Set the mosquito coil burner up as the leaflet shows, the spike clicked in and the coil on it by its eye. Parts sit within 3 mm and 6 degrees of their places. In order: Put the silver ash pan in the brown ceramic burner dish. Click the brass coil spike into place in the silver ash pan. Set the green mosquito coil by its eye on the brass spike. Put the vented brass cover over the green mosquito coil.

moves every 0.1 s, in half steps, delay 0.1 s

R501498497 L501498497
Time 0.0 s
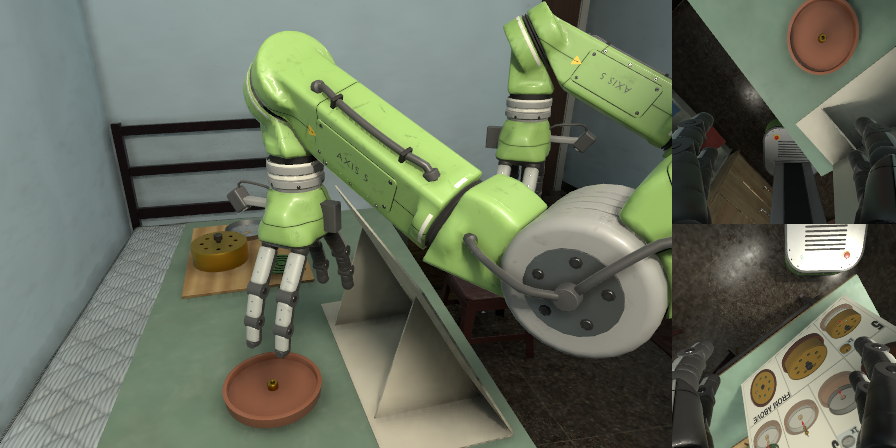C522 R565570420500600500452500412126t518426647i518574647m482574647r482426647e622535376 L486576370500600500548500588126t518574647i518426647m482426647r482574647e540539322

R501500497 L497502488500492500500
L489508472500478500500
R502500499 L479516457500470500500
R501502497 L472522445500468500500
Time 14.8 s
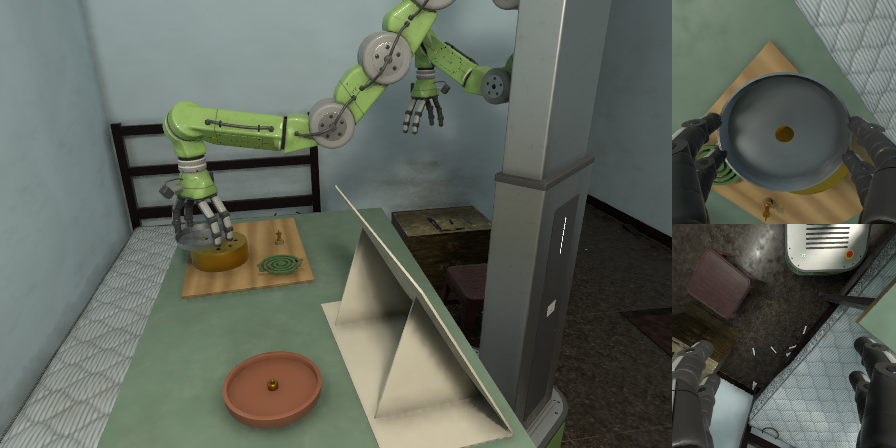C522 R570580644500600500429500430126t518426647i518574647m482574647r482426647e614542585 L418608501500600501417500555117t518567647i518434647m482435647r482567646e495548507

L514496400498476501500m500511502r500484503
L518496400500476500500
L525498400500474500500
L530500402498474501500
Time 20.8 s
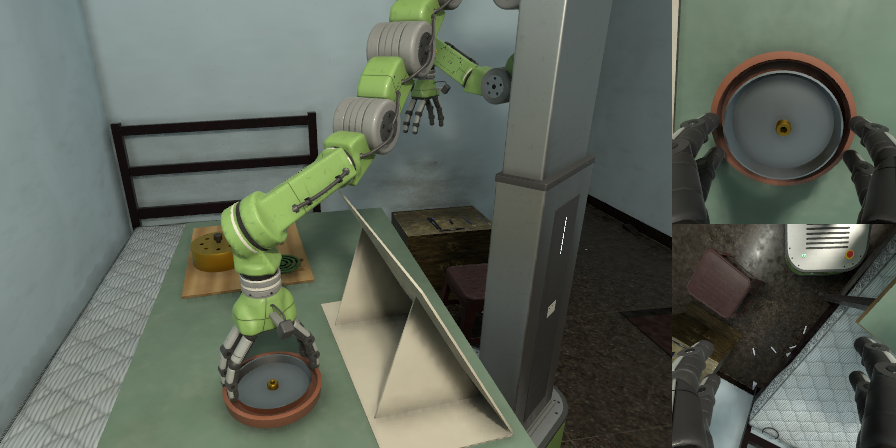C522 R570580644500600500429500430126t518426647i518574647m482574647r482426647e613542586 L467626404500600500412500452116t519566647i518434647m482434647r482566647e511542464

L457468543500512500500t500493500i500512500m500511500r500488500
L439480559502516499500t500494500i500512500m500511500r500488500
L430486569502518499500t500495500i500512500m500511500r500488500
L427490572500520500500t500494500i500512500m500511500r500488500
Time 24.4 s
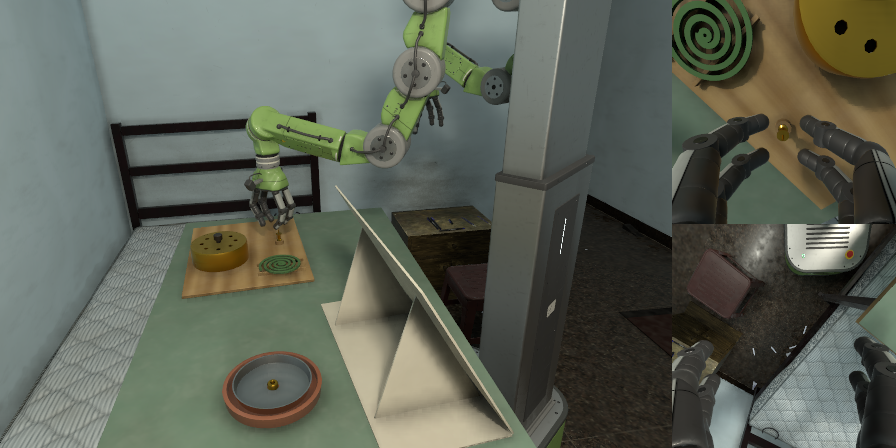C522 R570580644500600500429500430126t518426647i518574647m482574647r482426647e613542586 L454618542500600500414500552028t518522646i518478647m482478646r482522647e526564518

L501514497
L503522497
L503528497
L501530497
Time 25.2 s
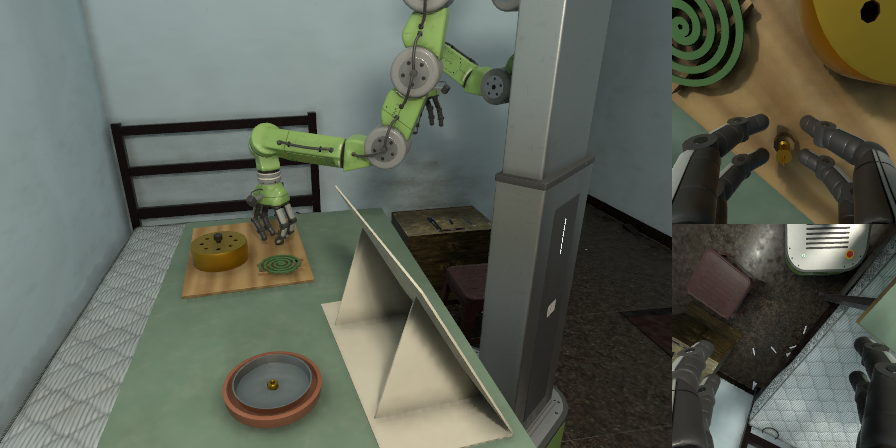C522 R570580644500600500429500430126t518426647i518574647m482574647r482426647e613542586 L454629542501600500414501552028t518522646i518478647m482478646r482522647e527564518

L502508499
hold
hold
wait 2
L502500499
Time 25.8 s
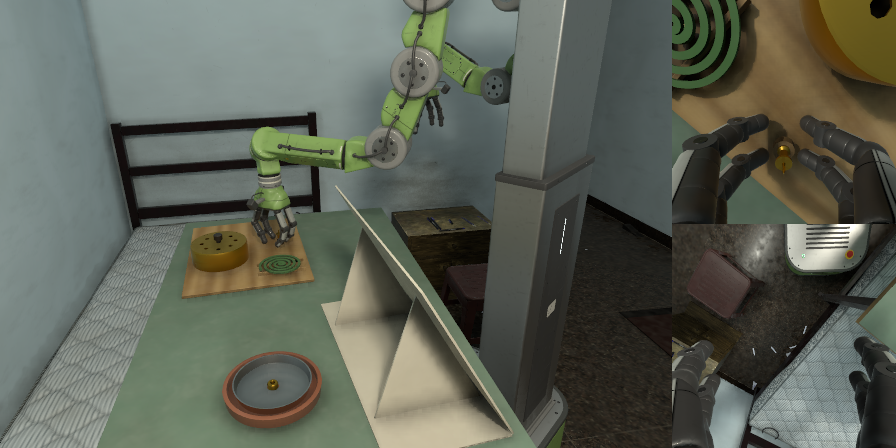C522 R570580644500600500429500430126t518426647i518574647m482574647r482426647e613542586 L454631542500600500414500552028t518522646i518478647m482478646r482522647e527564518

L501500497
hold
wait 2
Lm500510499r500490499
Lm500511498r500489498
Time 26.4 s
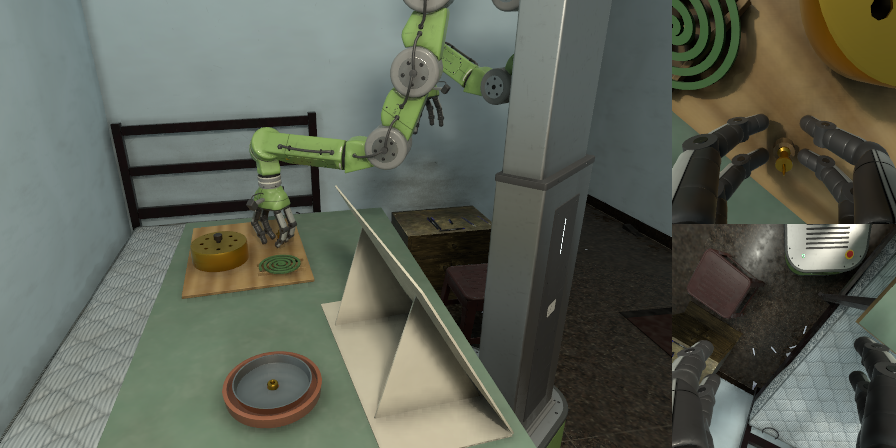C522 R570580644500600500429500430126t518426647i518574647m482574647r482426647e613542586 L454631542500600500414500552028t518522646i518478647m482478646r482522647e527564518

Lm500511498r500489497
Lm500511497r500489497
Lm500511497r500488496
hold
hold
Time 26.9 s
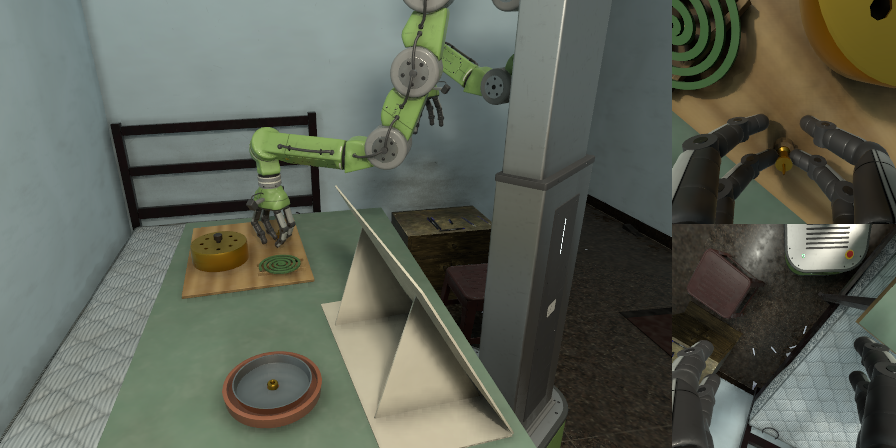C522 R570580644500600500429500430126t518426647i518574647m482574647r482426647e613542586 L454631542500600500414500552028t518522646i518478647m482487646r482514646e527564518

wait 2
L502492499
L502482499
L502466499
L500454496500498500500
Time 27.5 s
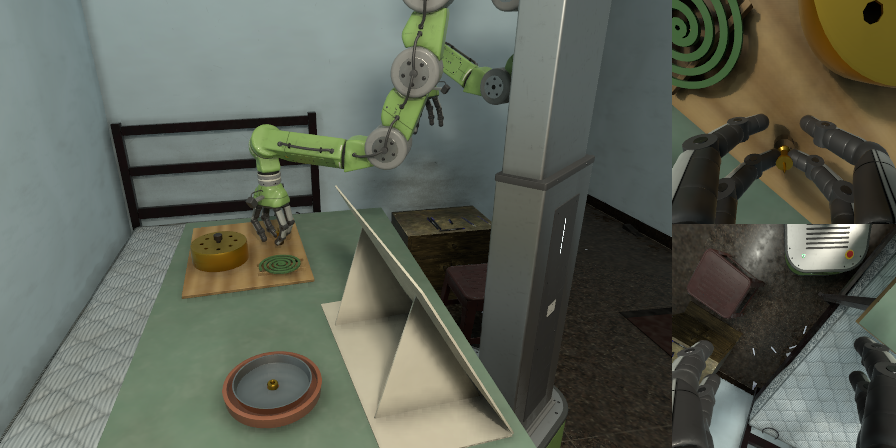C522 R570580644500600500429500430126t518426647i518574647m482574647r482426647e613542586 L454628542500600500414500552028t518522646i518478647m482490645r482511645e527564518

L489444483500494500500
L478442466500488500500
L461454445500486500500
L449472426499486498500
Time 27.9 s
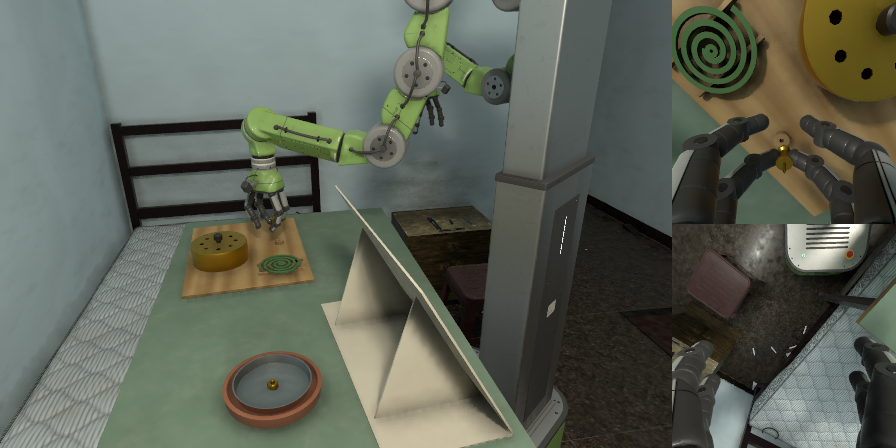C522 R570580644500600500429500430126t518426647i518574647m482574647r482426647e613542586 L450616536499600500411499546028t518522646i518478647m482490645r482511645e526563518

L443484417499486498500
L444490414498486501500
L449494410498486501500
L457494407498486501500
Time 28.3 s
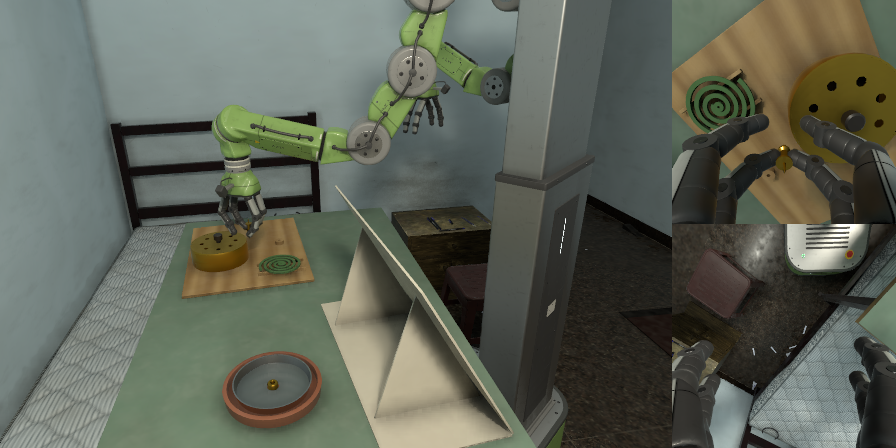C522 R570580644500600500429500430126t518426647i518574647m482574647r482426647e613542586 L438614518500600500407500536028t518522646i518478647m482490645r482511645e516560514

L462494405499486503500
L470494404499486503500
L476494402498486501500
L482494402498486501500
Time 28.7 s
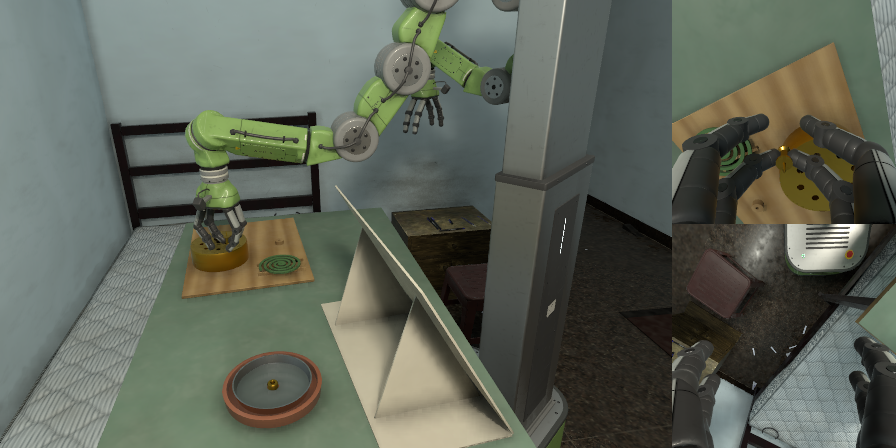C522 R570580644500600500429500430126t518426647i518574647m482574647r482426647e613542586 L430613500500600501404500527028t518522646i518478647m482490645r482511645e507556508

L491494400498486501500
L496494398498486501500
L505494399501486502500
L511494399499486503500
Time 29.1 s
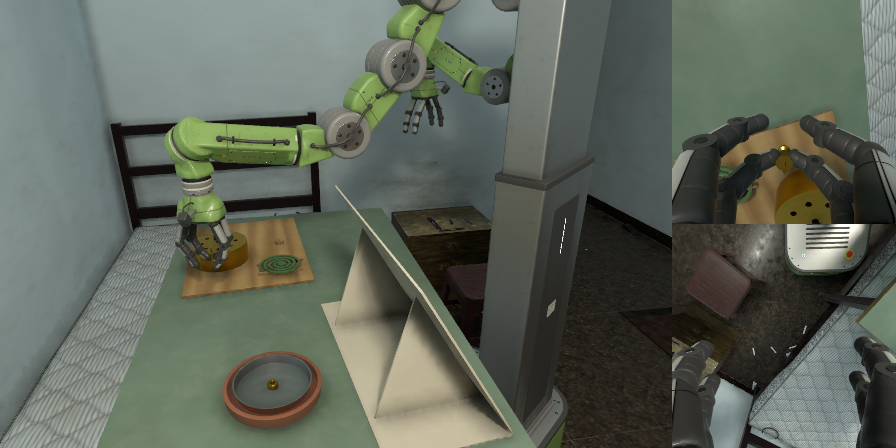C522 R570580644500600500429500430126t518426647i518574647m482574647r482426647e613542586 L427612474500600500401500515028t518522646i518478647m482490645r482511645e501552499

L518494400498486501500
L525494402498486501500
L531494404498486501500
L536494406500486500500
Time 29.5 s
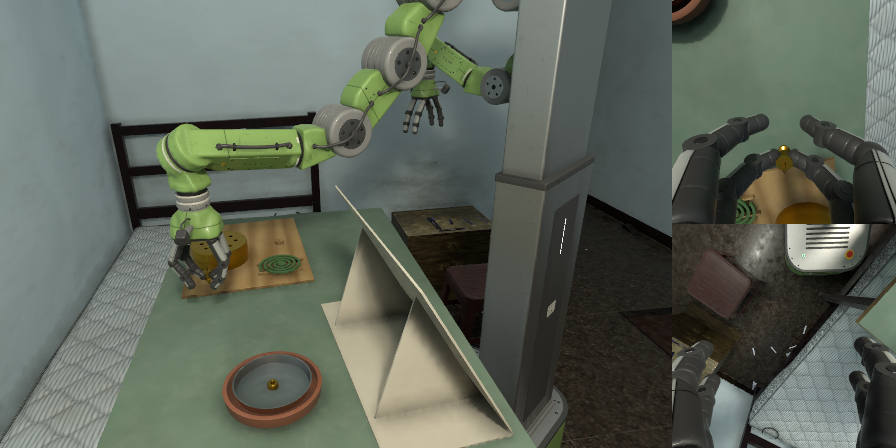C522 R570580644500600500429500430126t518426647i518574647m482574647r482426647e613542586 L432612452500600500400500505028t518522646i518478647m482490645r482511645e500549489

L543494408500486500500
L548494410498486501500
L555494411498486501500
L558494414497486499500
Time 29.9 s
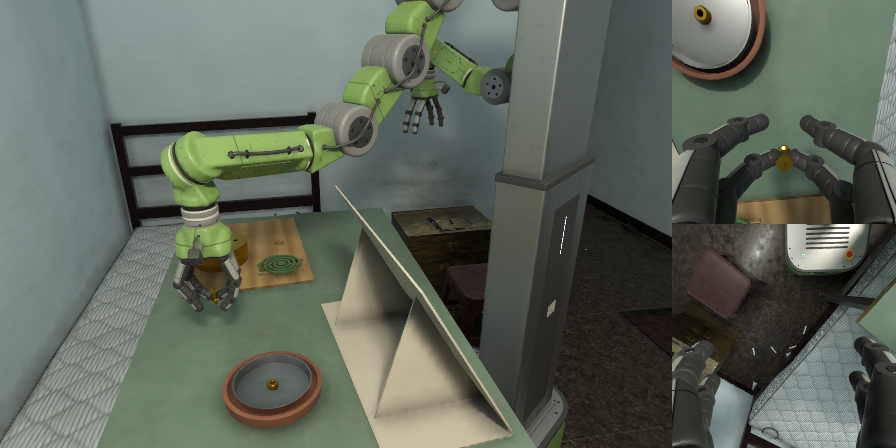C522 R570580644500600500429500430126t518426647i518574647m482574647r482426647e613542586 L441611432499600501400499494028t518522646i518478647m482490645r482511645e502546479

L564494418499486498500
L568494421500486500500
L571498424500486500500
L571502429498486501500
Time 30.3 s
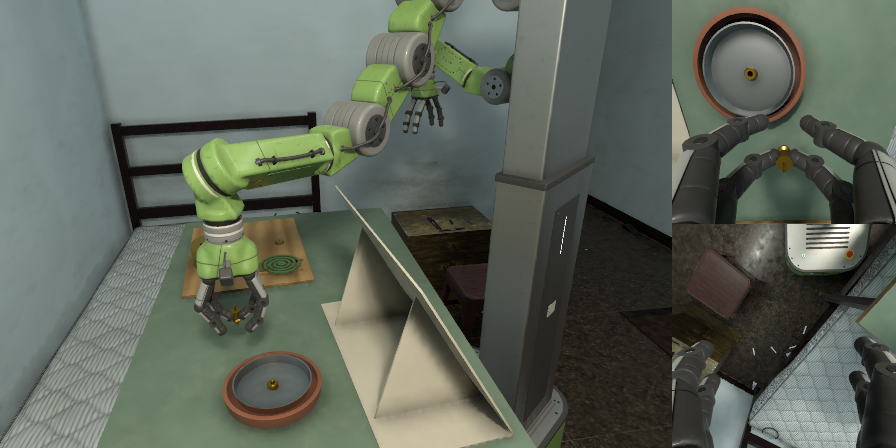C522 R570580644500600500429500430126t518426647i518574647m482574647r482426647e613542586 L455610414499600501401500483028t518522646i518478647m482490645r482511645e507544471

L565516436498486501500
L557534447499486498500
L534546467499486498500
L515552488498488501500
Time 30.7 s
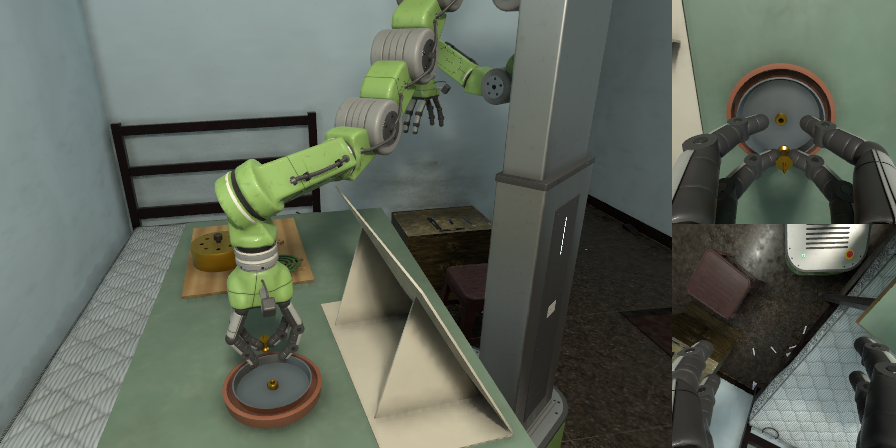C522 R570580644500600500429500430126t518426647i518574647m482574647r482426647e613542586 L468616401500600501404500472028t518522646i518478647m482490645r482511645e512542463

L506542498498492501500
L501528502
L499514503
hold
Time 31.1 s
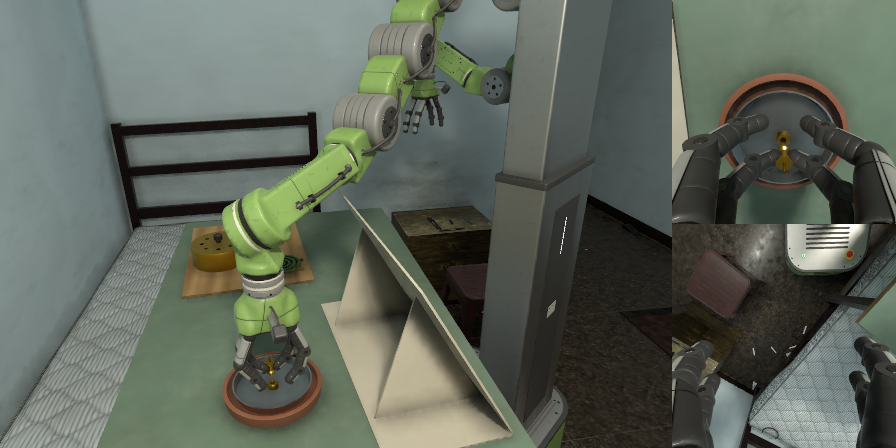C522 R570580644500600500429500430126t518426647i518574647m482574647r482426647e613542586 L469624400500600501405500468028t518522646i518478647m482490645r482511645e511540460

hold
hold
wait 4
L501500504
L503504503498500501500
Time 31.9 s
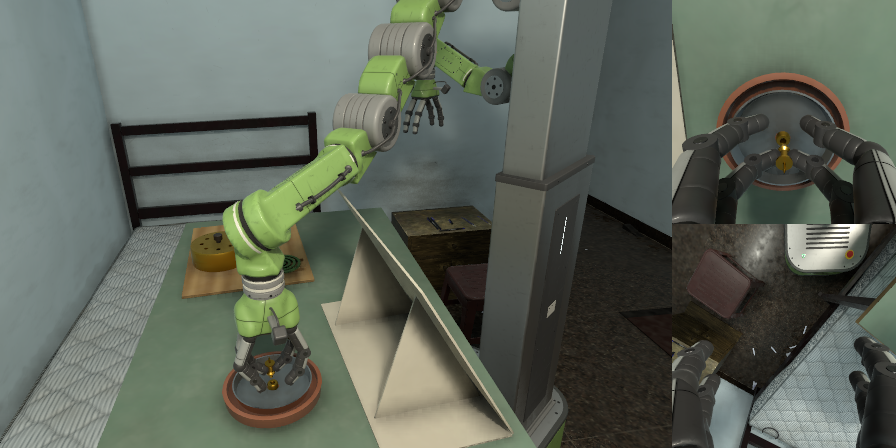C522 R570580644500600500429500430126t518426647i518574647m482574647r482426647e613542586 L469624400500600500405500468028t518522646i518478647m482490645r482511645e511540461

L503506503
L503508501497500499500
L503508501
L503508501
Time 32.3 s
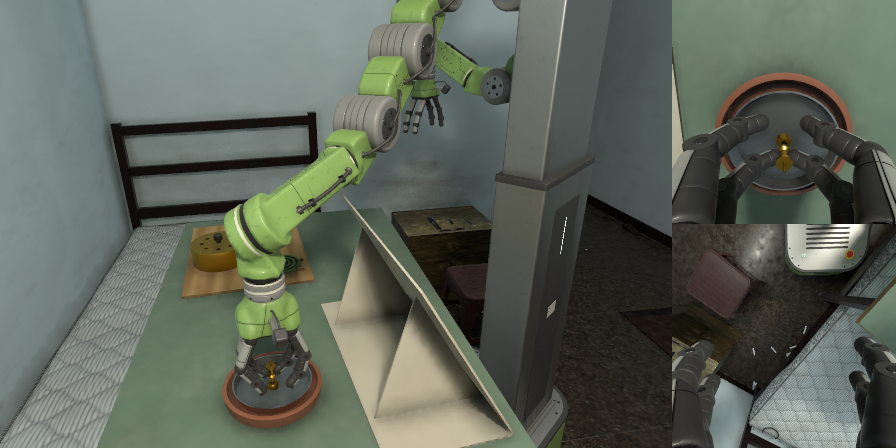C522 R570580644500600500429500430126t518426647i518574647m482574647r482426647e613542586 L469626400500600499405500468028t518522646i518478647m482490645r482511645e511540461

L501508502
L501506502
L503504501
L503506501
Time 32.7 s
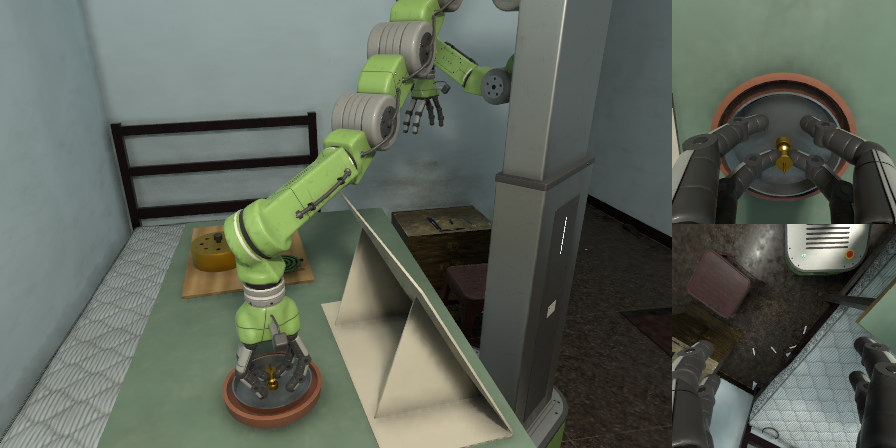C522 R570580644500600500429500430126t518426647i518574647m482574647r482426647e613542586 L469628400500600499405500468028t518522646i518478647m482490645r482511645e510539461

L503506501
L503504501
L503506501
L501506502
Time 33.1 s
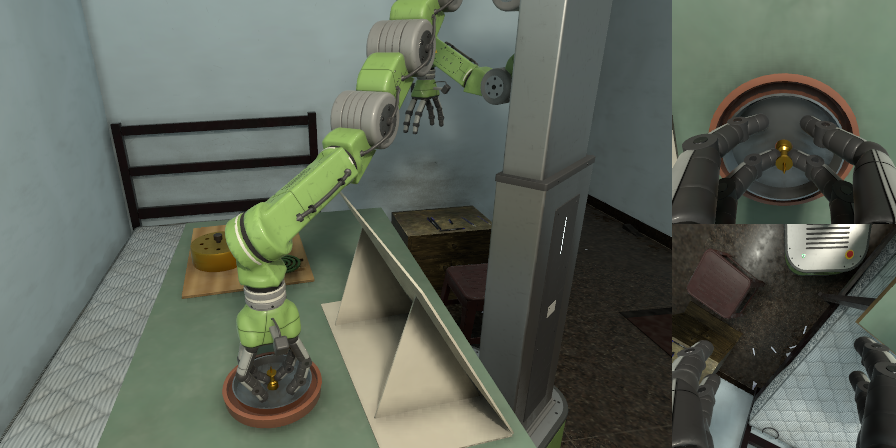C522 R570580644500600500429500430126t518426647i518574647m482574647r482426647e613542586 L469630400500600499405500468028t518522646i518478647m482490645r482511645e510538460

L503506503
hold
hold
hold
L503502503
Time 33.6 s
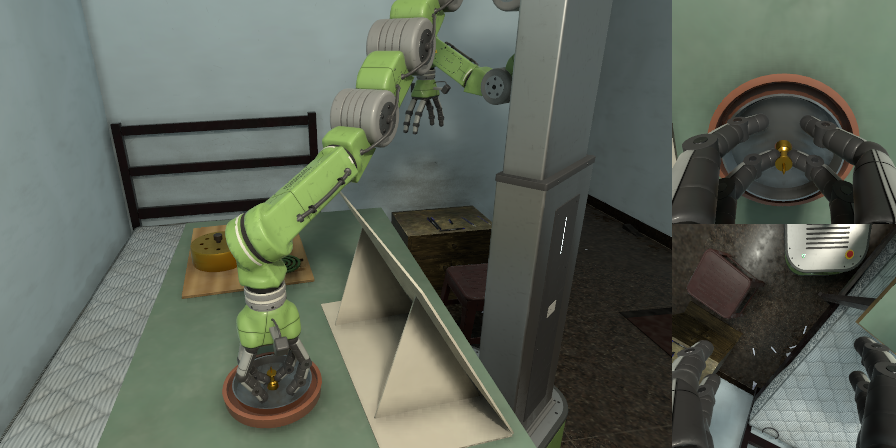C522 R570580644500600500429500430126t518426647i518574647m482574647r482426647e613542586 L469630400500600499405499468028t518522646i518478647m482490645r482510645e510538459

L503500503
L501496502
L501494504
L503494503
